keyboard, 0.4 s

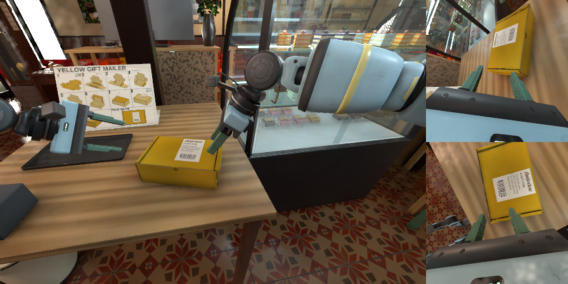R 2 249 365, -50 87 7, 14 0 99, 51. L -255 232 372, 66 53 53, -9 76 -64, 60. Base. Camera 402, 0 56 83, 100 0 0

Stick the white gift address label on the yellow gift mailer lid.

R> d61 r30 s22 z9
